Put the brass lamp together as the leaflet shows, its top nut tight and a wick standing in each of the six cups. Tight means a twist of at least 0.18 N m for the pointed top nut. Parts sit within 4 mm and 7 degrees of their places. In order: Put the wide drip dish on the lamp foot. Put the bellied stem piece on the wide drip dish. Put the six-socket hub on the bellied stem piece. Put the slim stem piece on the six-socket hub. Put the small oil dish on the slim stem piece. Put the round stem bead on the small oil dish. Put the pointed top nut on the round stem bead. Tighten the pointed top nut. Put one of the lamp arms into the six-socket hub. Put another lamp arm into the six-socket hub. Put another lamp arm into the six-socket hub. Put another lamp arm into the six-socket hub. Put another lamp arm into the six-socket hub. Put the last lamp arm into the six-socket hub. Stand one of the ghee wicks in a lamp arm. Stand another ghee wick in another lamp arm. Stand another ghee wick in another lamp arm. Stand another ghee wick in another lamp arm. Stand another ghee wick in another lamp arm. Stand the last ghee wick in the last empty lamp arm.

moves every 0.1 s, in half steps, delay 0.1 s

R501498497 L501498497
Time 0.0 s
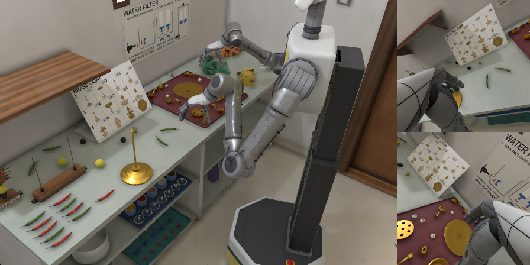C537 R523735725500600500404500527104t509490633i525612635m507613635r489613631e623730717 L501736592500600500596500473104t509510633i525388635m507387635r489387631e544744522

Ri499500500m500498500
Ri497500500m499479498r500489501
Ri494500500m498453484r499455493
Ri493500499m500442458r499437468
Rm501459454r500448443
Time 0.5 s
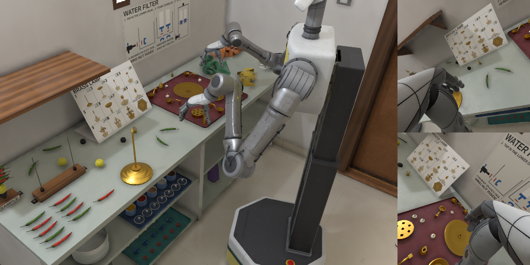C537 R523735725500600500404500527087t509490633i520612635m505575626r488581629e623730717 L501736592500600500596500473104t509510633i525388635m507387635r489387631e544744523

Rm502483468r500477450
Rr501495477
Rm500499493r501499493
Rm500500495r501500497
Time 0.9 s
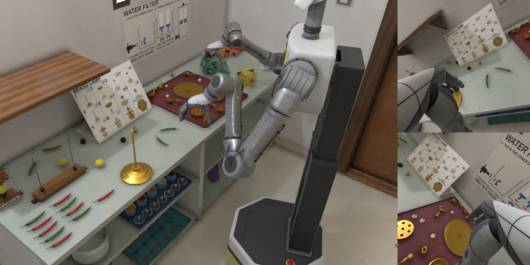C537 R523735725500600500404500527073t509490633i517612634m507547585r488543574e623730717 L501736592500600500596500473104t509510633i525388635m507387635r489387631e544744523

hold
hold
hold
Rt501504501i500492502 L479498503
Rt501508501i499489502 L452496511
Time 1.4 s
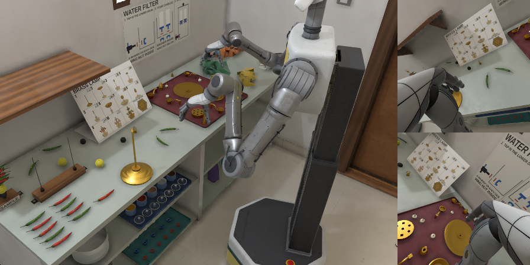C537 R523735725500600500404500527073t509490633i517612634m507547580r489543571e623730717 L501736592500600500596500473104t509510633i525388635m507387635r489387631e543744523

Rt502510500i500487501 L425494519500498500500
Rt502510500i500489500 L403494525
Rt502510500i500490500 L391492526501498502500
Rt502510500i500490500 L386490526e439460521
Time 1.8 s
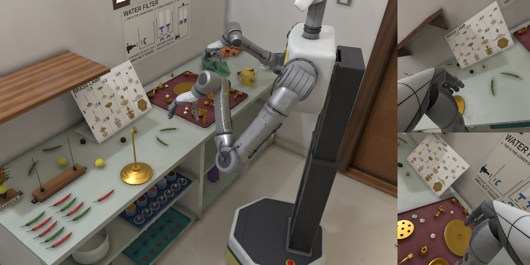C537 R523735725500600500404500527053t511502634i517596636m507547580r489543571e623730717 L482736597501600499596498474104t509510633i525388635m507387635r489387631e532738528

Rt502510500i500490500 L385490522502496504500e441456521
Rt502510500i500489500 L383490519e445454523
Rt502510500i500489500 L381492515e447452524
Rt502509500i500489500 L382494511502498504500e449450523
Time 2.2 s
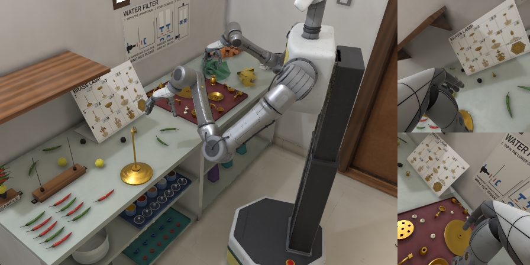C537 R523735725500600500404500527036t512513634i516584636m507547580r489543571e623730717 L460734602501600499597499476104t509510633i525388635m507387635r489387631e522730532

Rt501508500i500495499 L379494505502496504500
Rt501507500i500496499 L380494498
Rt499501500i500494499 L382494484502498504500
Rt500513497i502481496m500500497r500501498 L383494466502496504500
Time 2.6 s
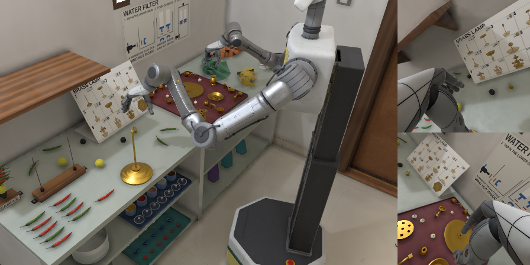C537 R523735725500600500404500527020t514524634i517575635m507547580r489543571e623730717 L433734604502600499597498477104t509510633i525388635m507387635r489387631e511718538

Rt500501500i499500500m500501500r500501500 L393496444
Rt500501500i500503501m500500501r500500501 L402496426502496504500
R503496497t499497501i498511502 L417498411
Ri499505501 L429498398502496504500
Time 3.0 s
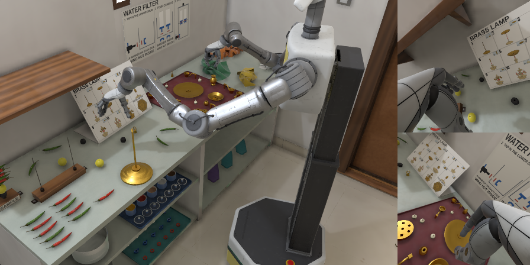C537 R523735725500600500404500527014t515528633i517569634m507547580r489544571e623730717 L409733594502600499598498479104t509510633i525388635m507387635r489387631e503706539

L449498389
L467500381500496504500
L491502374e508502426
L513502375501498502500e520514414
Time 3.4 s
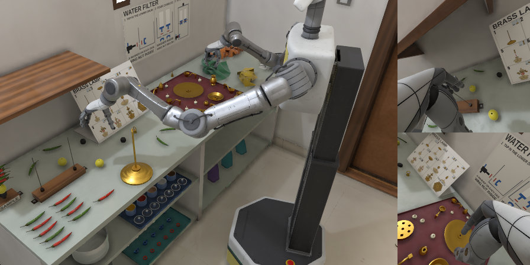C537 R523735725500600500404500527016t515528634i516574635m507547581r489544572e623730717 L396734567500600500598500482104t509510633i525388635m507387635r489387631e501702525

L535504380500498500500e531524411
L549504387500496500500
L564504396
L577506405
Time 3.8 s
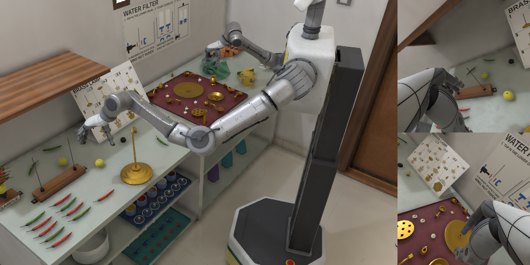C537 R523735725500600500404500527016t515528634i516574635m507547581r489544572e623730717 L403734545499600500599501483104t509510633i525388635m507387635r489387631e508707509

L589506417501498497500
L599508428501496497500
L606508438
L609508445499498498500
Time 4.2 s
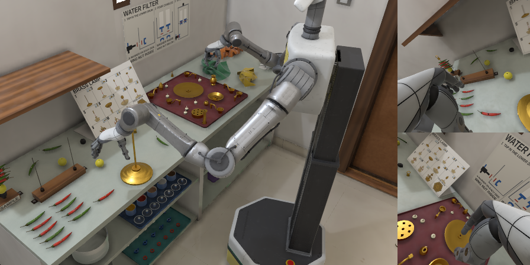C537 R523735725500600500404500527016t515528634i516574635m507547581r489544572e623730717 L425736524499600500599501485104t509510633i525388635m507387635r489387631e529717485

L611510449498498496500
L612510451500498496500
L613510450501496497500
L614512452
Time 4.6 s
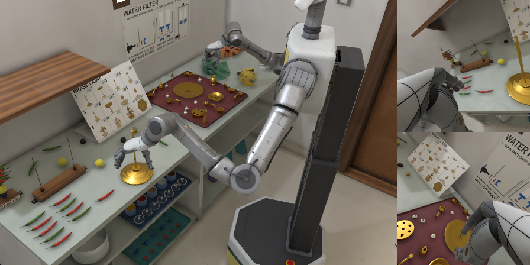C537 R523735725500600500404500527016t515528634i516574635m507547581r489544572e623730717 L449738513499600500599501487104t509510633i525388635m507387635r489387631e552721472

L614512452
L612512453500498496500
L603512457
L592510462499498498500
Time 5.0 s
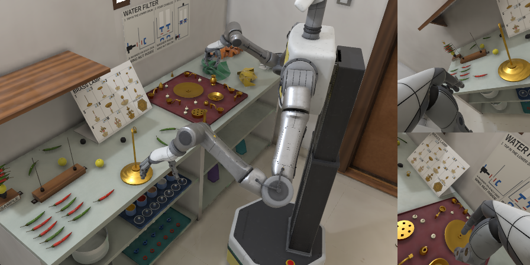C537 R523735725500600500404500527016t515528634i516574635m507547581r489544572e623730717 L471740504499600500599501489104t509510633i525388635m507387635r489387631e570722465

L570508470499498498500
L548506480
L524504491
hold
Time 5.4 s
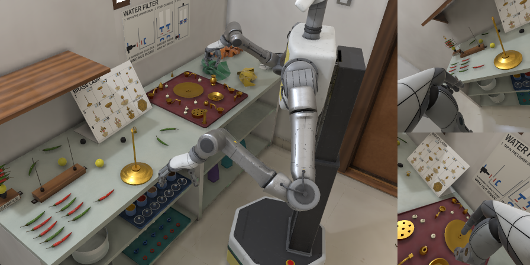C537 R524735725500600500404500527016t515528634i516574635m507547581r489544572e623730717 L486742498499600500599501489104t509510633i525388635m507387635r489387631e588721461

L502500499
hold
L504498498
hold
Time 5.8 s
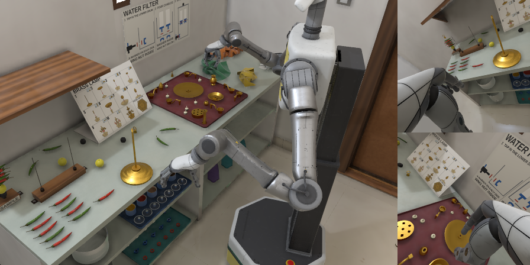C537 R523735725500600500404500527016t515528634i516574635m507547581r489544572e623730717 L487743497500600500599500490104t509510633i525388635m507387635r489387631e589721461

R504498500 L504498498
R504498500 L504496498
R504498500
hold
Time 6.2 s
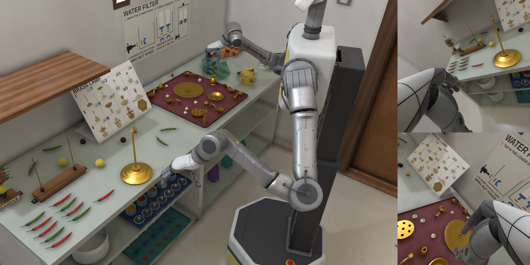C537 R524735725500600500404500527016t515528634i516574635m507547581r489544572e623730717 L488742497500600500599500490104t509510633i525388635m507387635r489387631e589721461

hold
hold
B503500507
B510499522
B518498537
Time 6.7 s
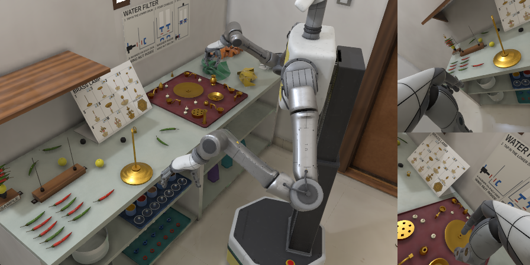C537 R521735723500600500403500525016t515528634i516574635m507547581r489544572e617730718 L489742495500600500600500491104t509510633i525388635m507387635r489387631e591721461

B524498550
L498502501 B528498560
B531498566
B532498569
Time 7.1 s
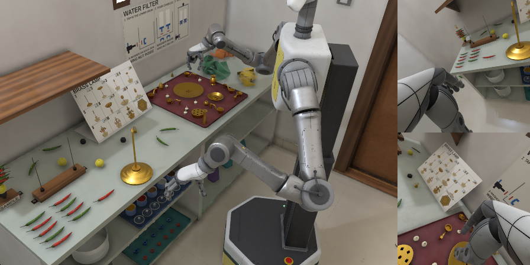C537 R494735711500600500401500512016t515528634i516574635m507547581r489544572e593730719 L493742481500600500600500505104t509510633i525388635m507387635r489387631e599721461

L504498498 B530499566
B527499559
B522498549
B516498536
